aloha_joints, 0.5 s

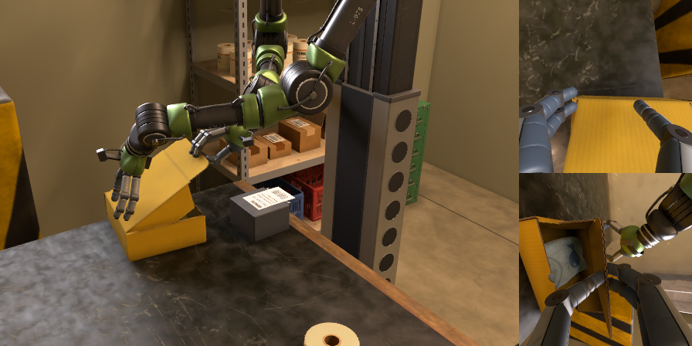R joints -52 -26 114 -30 -70 62, 406 -73 1049, 96 -8 -28, 28 -2 96, 0, tips 0 -9 144, 12 7 146, -12 6 145. L joints -25 22 63 37 -61 83, 622 -72 975, 38 -4 -92, -20 -98 -4, 80, tips 0 49 145, 12 -48 146, -12 -48 147. Torso joints 840. Base. Camera 990 1053 1612, -51 -74 -44, -82 57 0
[-0.429, 0.389, 1.103, 0.651, -1.067, 1.454, 0.63, 0.000, 0.049, 0.145, 0.012, -0.048, 0.146, -0.012, -0.048, 0.147, -0.903, -0.455, 1.992, -0.516, -1.228, 1.084, 0.00, 0.000, -0.009, 0.144, 0.012, 0.007, 0.146, -0.012, 0.006, 0.145, 0.840, 0.000, 0.000, 0.000]

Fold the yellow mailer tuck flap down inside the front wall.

[-0.387, 0.468, 0.916, 0.692, -0.954, 1.377, 0.64, 0.000, 0.049, 0.145, 0.012, -0.048, 0.146, -0.012, -0.048, 0.147, -0.884, -0.463, 1.996, -0.497, -1.194, 1.029, 0.00, 0.000, 0.004, 0.137, 0.012, -0.004, 0.141, -0.012, -0.004, 0.141, 0.840, 0.000, 0.000, 0.000]
